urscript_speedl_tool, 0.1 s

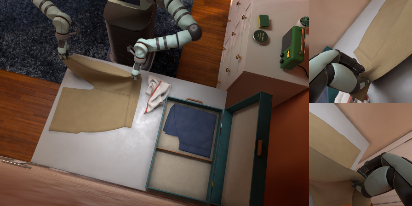R -405 1267 687, 0 100 1, -25 1 -97, 1, tips 14 37 102, 18 51 105, 3 50 104. L -24 1362 619, 1 100 0, 24 0 97, 1, tips 15 -36 102, 19 -50 105, 3 -49 104. Base. Camera 1495, 6 95 31, 100 -7 0

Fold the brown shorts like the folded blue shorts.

speedl(in_tool([0.000, 0.000, 0.000, 0.00, 0.00, 0.00]), a=5) # right
rq_move(255) # right
set_thumb([0.000, 0.000, 0.000]) # right
set_index([0.000, 0.000, 0.000]) # right
set_middle([0.000, 0.000, 0.000]) # right
speedl(in_tool([0.003, 0.043, -0.001, 0.00, 0.00, 0.00]), a=5) # left
rq_move(255) # left
set_thumb([0.000, 0.000, 0.000]) # left
set_index([0.000, 0.000, 0.000]) # left
set_middle([0.000, 0.000, 0.000]) # left
set_base([0.039, 0.000, 0.00])
